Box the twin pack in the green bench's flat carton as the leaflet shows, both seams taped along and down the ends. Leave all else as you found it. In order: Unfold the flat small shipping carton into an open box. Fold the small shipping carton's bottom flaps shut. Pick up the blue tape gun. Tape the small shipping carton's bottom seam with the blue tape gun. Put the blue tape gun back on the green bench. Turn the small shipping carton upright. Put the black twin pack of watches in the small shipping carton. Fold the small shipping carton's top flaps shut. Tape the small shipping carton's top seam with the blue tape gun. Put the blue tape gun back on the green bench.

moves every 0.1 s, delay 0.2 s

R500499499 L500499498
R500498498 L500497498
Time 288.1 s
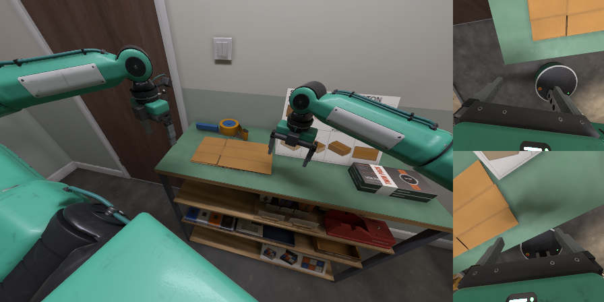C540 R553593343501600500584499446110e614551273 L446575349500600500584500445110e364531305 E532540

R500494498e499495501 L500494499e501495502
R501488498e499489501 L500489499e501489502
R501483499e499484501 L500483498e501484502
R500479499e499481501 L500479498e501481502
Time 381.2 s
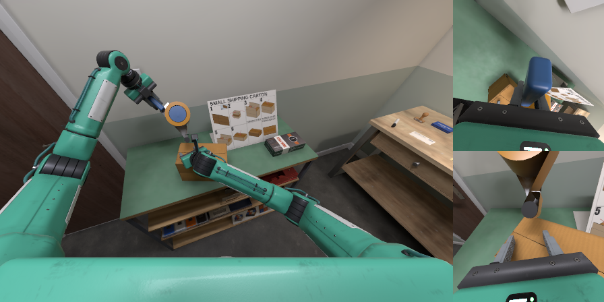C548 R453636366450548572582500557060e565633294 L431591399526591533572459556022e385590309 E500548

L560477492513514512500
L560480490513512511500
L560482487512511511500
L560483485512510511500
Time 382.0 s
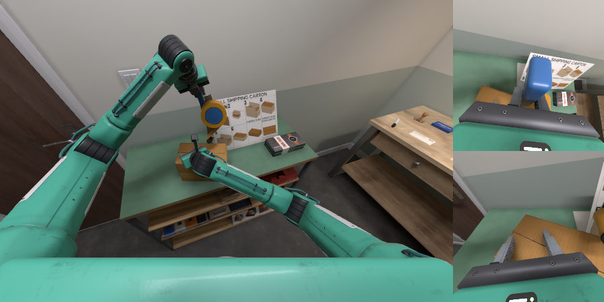C548 R453636366450548572582500557060e565633294 L481576390509578562597480511022e407582322 E500548

L556498472508506512500
L555502470508505512500e543488510
L553510471506505513500e545488508
L551518475505504513500
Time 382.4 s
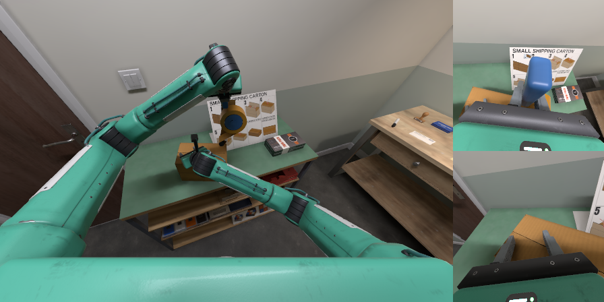C548 R453636366450548572582500557060e565633294 L505574378501569572600498501022e425577327 E500548

L541528484503502510500
L530535492501501508500
L516537496499501505500
L505533497499500503500
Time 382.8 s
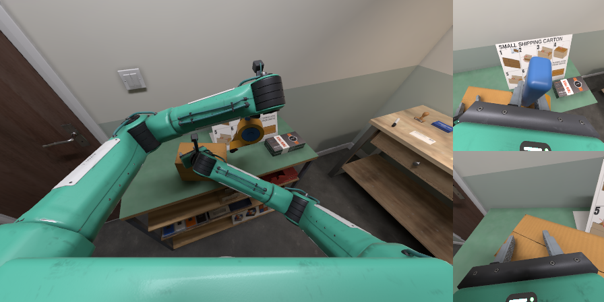C548 R452635366450548572582500557060e564633294 L523582370493563577599514497022e439576329 E500548

L498528498500500501500e498512497
L496524499
L496514499
hold
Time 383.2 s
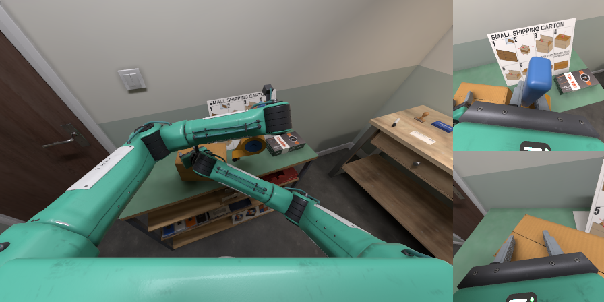C548 R452635366450548572582500557060e564633294 L528597369490563577598520497022e443582327 E500548

hold
hold
hold
L499498500
L498498500500500501500
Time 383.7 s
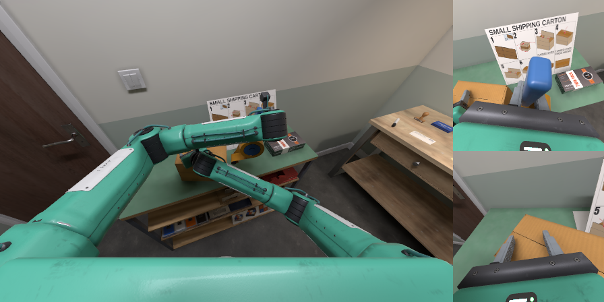C548 R452635366450548572582500557060e564633294 L527601369490563577598520496022e441584326 E500548

L498499500
hold
hold
hold
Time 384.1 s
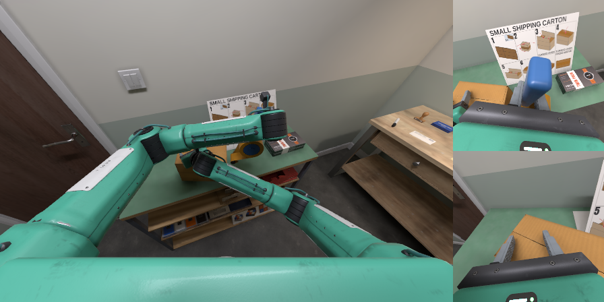C548 R452635366450548572582500557060e564633294 L527601369489563577598521497022e442584326 E500548

R500510499 L494498498
R500511499 L489498497501500500500
L488498498
L490499499
R500512499 L491499499
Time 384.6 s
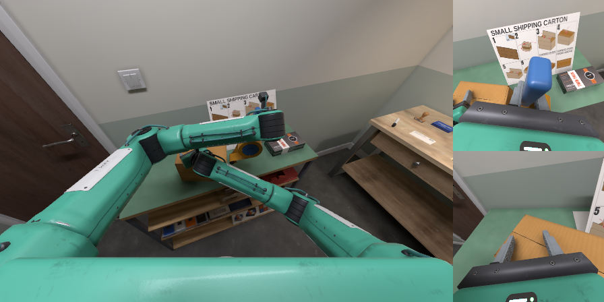C548 R452635366450548572582500557060e564633294 L525601369489563577598521496022e439584326 E500548

L492499499
hold
L496499500
L497499500
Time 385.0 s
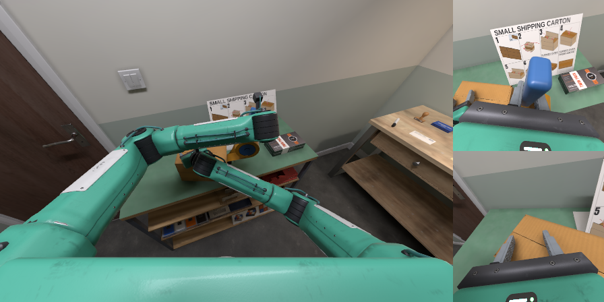C548 R452635366449547572582500557060e564633294 L521601368490563577598519497022e435585326 E500548

hold
hold
L495499500
L492498500
L493493500
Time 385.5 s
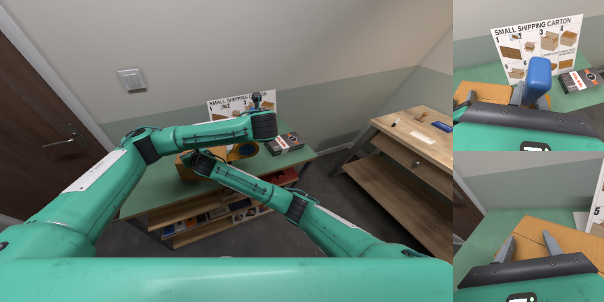C548 R452635366449547572582500557060e564633294 L521601369491563577598519497022e435585326 E500548

L495488499
L497484499
L497483499500500503500e501488503
L495483500500500502500e499487503
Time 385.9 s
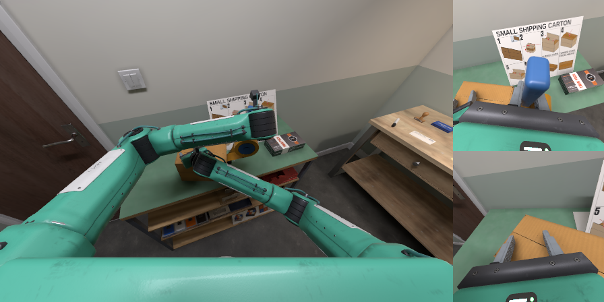C548 R452635366449547572582500557060e564633294 L520598369491563577598518497022e434585326 E500548

L493483500500500500500e497488503
L492483500500500499500
L490482500500500499500
L488485500500500497500
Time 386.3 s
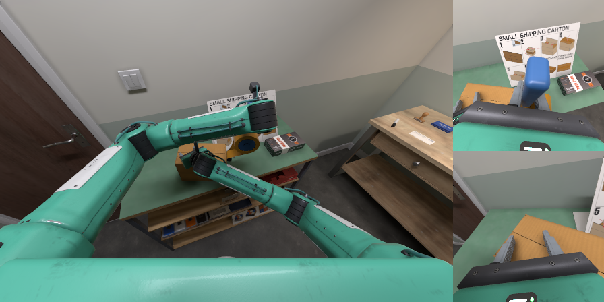C548 R452636366449547572582500557060e564633294 L519592369492563577599517497022e433581327 E500548

L486489500500500495500
L484490500500500494500
L484492500500500494500
L484495500500500494500
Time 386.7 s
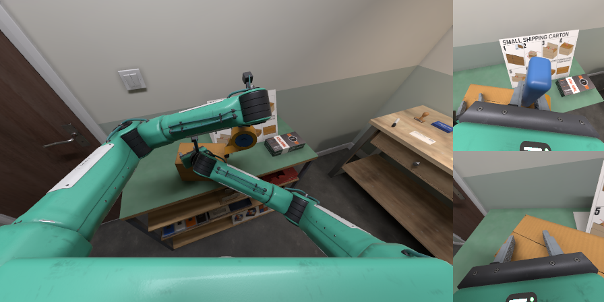C548 R452635366449547572582500557060e564633294 L514586369495564577599512497022e429580327 E500548

L485498500500500494500
L486501500500500494500
L486504500501499494500
L488507500501499494500
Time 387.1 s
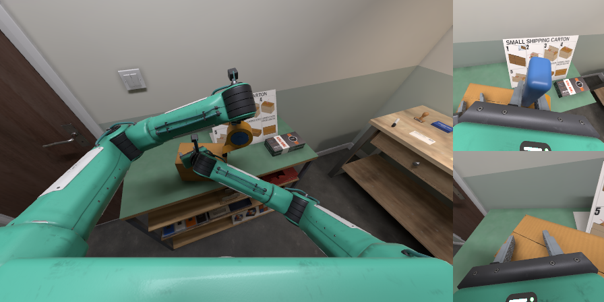C548 R452635366449547572582500557060e564633294 L508584369501564577600503496022e421582326 E500548

L491509500500500494500
L495507499e489506495
L498508500e495502498
hold
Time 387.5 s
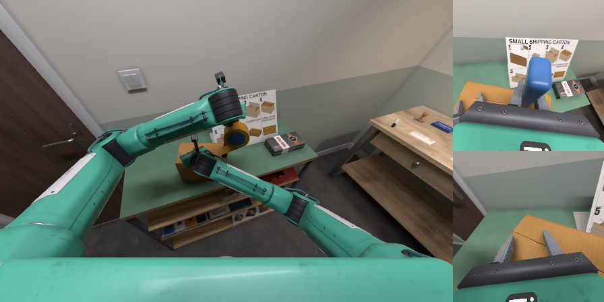C548 R452636366450547572582500557060e565633295 L503586369506563578600494497022e414587323 E500548

hold
L500507501
L498506501
L490505501498500498500
